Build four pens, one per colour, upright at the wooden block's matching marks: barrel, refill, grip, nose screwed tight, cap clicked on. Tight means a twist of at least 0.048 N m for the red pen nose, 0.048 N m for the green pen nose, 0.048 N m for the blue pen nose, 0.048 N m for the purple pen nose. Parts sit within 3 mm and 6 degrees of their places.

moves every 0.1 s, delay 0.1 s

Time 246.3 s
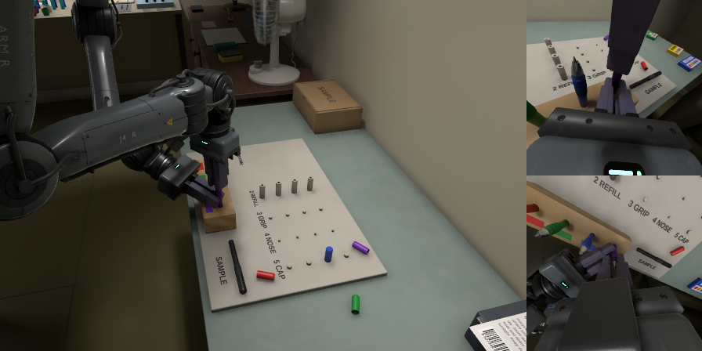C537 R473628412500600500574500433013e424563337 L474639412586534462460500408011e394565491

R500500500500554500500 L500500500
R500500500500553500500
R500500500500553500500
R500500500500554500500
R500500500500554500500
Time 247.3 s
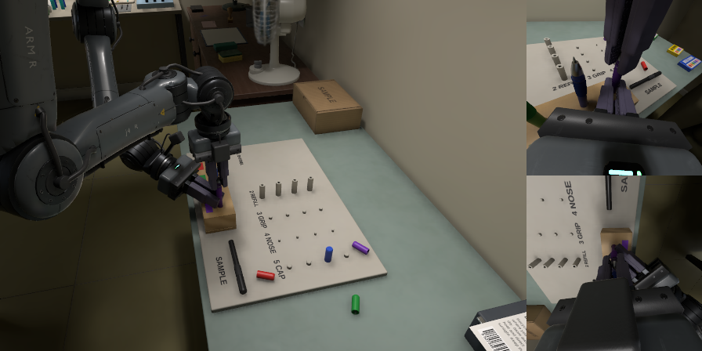C537 R473628412500600500405500468013e431565338 L474639412586534462460500408011e394565491

R500500500500553500500
R500500500500553500500e510502505
R500500500500547500500
R500500500500538500500e508501503
R500500500499523500500
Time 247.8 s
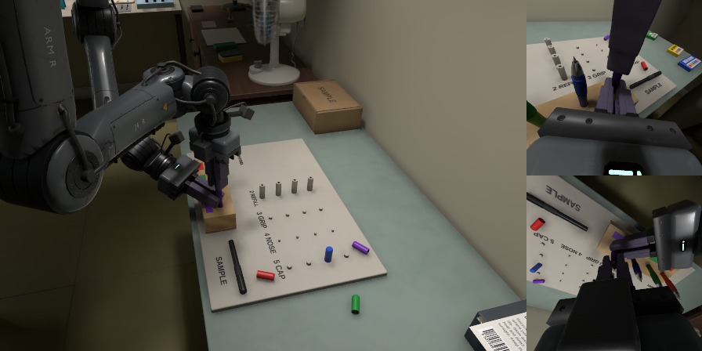C537 R473628412500600501421500562013e436566341 L474639412586534462460500408011e394565491

R500500500500509500500e501499500
hold
hold
R500500500500499500510
R501500500500499500507
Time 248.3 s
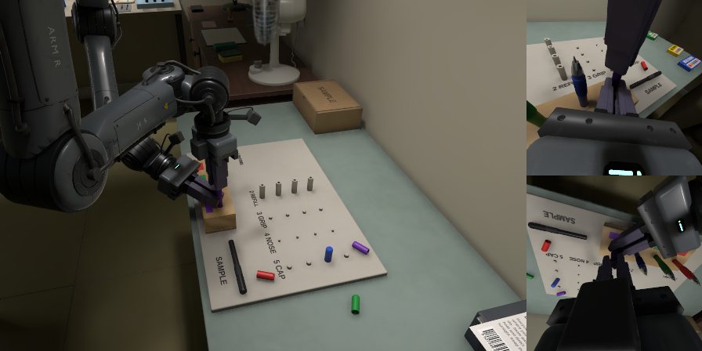C537 R473628412500600500436500577013e437566342 L474639412586534462460500408011e394565491

R500500500
hold
hold
R500500500500488500500
R500500500500473500500
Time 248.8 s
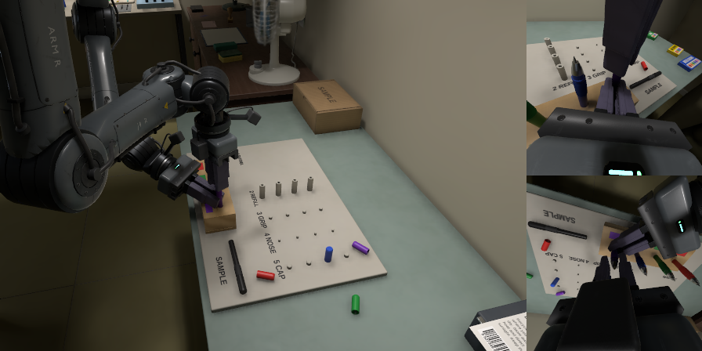C537 R473628412500600500436500577020e436566342 L474639412586534462460500408011e394565491

R500500500500460500500
R500500500500451500500
R500500500500447500500
R500500500500446500500
R500500500500446500500
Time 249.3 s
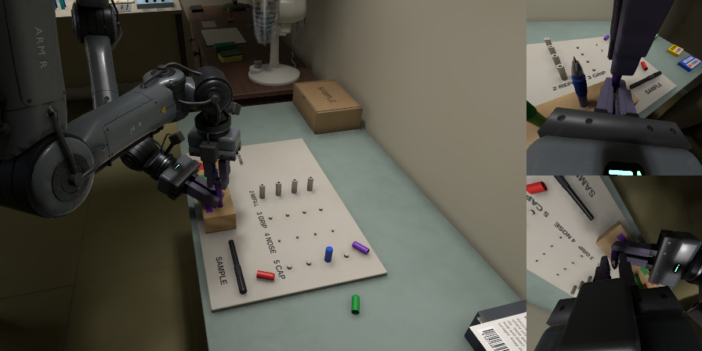C537 R473628412500600500400500509020e433565339 L474639412586534462460500408011e394565491

R500500500501446500500
R500500500501446500500
R500500500500446500500
R500500500500446500500
R500500500500446500500
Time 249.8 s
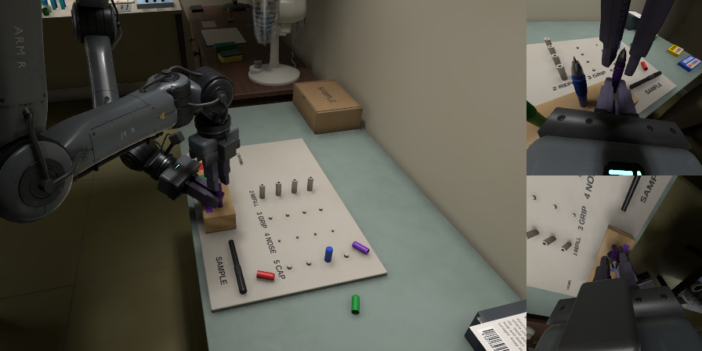C537 R473628412500600500443500418020e428564336 L474639412586534462460500408011e394565491

R499500500500446500500
R500499500500446500500
R500499500500446500500
R500500500500446500500
R500500501500446501500
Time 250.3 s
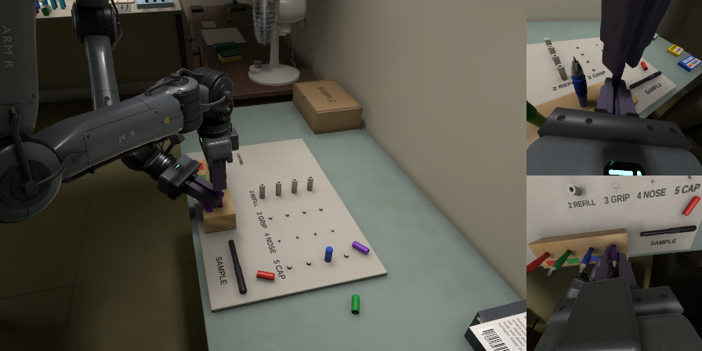C537 R473628412500600500542500409020e425563336 L474639412586534462460500408011e394565491

R500500501500446501500
R500500500500446500500
R500500499500446500500
R500500500500446500500
R500500501500446500500
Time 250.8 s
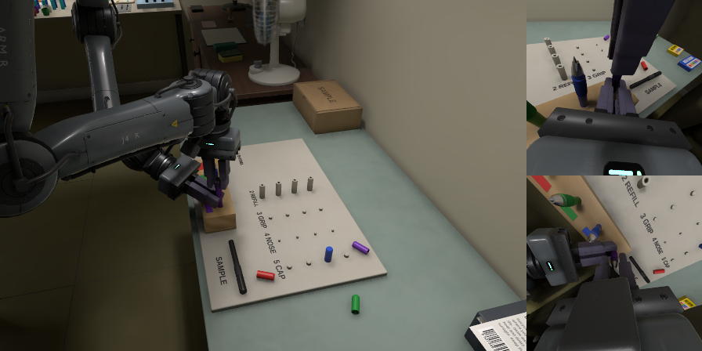C537 R473628412500600500600500491020e423564339 L474639412586534462460500408011e394565491

R500500500500446500500
R500500500500446500500
R500500500500446500500
R500500500500447500500
R500500500500453501500
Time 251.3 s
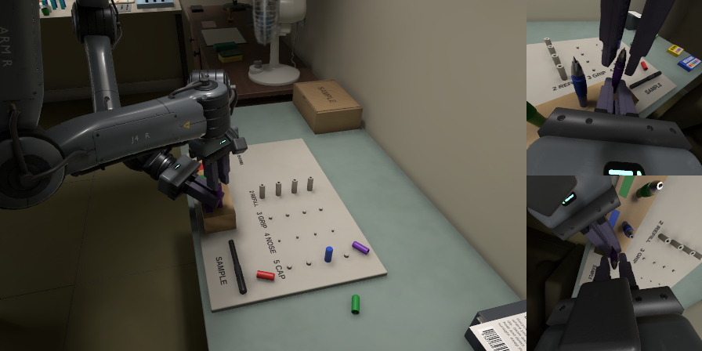C537 R473628412501600500557500582020e423565345 L474639412586534462460500408011e394565491

R500500500500461501488
R499500501500477500500
R500501500500492500500
hold
hold
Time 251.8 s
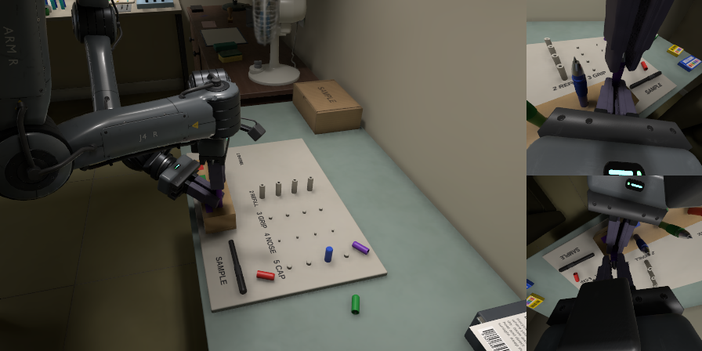C537 R473628412500600500502500600013e423566350 L474639412586534462460500408011e394565491

hold
R500500500500502500500
R500500500500513500504
R500500500500527500500
R500500500500540500500
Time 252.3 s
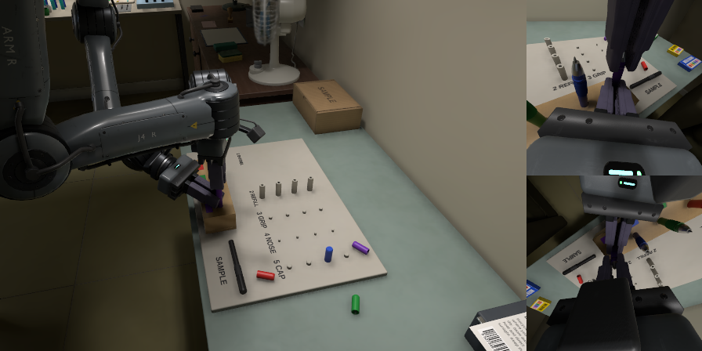C537 R473628412500600500516500599012e423566349 L474639412586534462460500408011e394565491

R500500500500549500500
R500500500500553500500
R500500500500554500500
R500500500500553500500
R500500500500553500500
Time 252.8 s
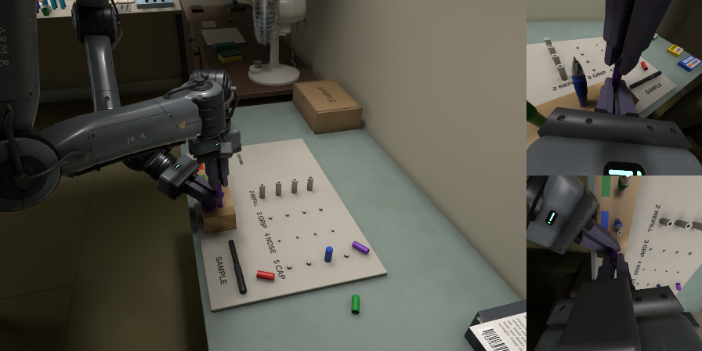C537 R473628412500600500590500543012e422565343 L474639412586534462460500408011e394565491

R500500500500554500500
R500501500500554500500
R500501500500553500500
R500500500500553500500
R500500500500554500500
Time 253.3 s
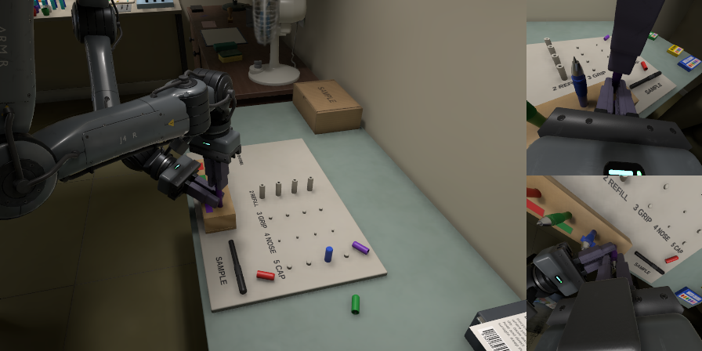C537 R473628412500600500583500445012e423563338 L474639412586534462460500408011e394565491

R500500500500554500500
R500500500500553500500
R500500500500553500500
R500501500500554500500
R500501500500554500500
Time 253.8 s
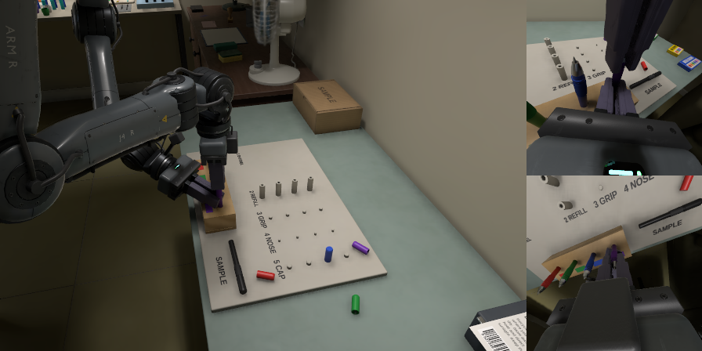C537 R473628412500600500495500400012e426563336 L474639412586534462460500408011e394565491

R500500500500553500500
R500500500500553500500
R500500500500554500500
R500500500500554500500
R500500500500553500500
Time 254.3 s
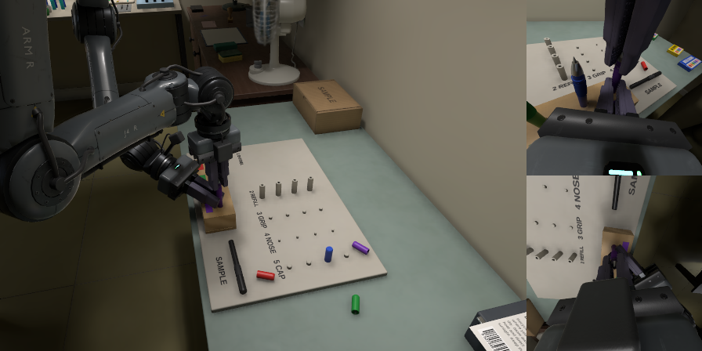C537 R473628412500600500411500454012e430564337 L474639412586534462460500408011e394565491

R500500500500553500500
R500500501500554500500
R500500501500553500500
R500500500500547500500e507501506
R500500500500538500500
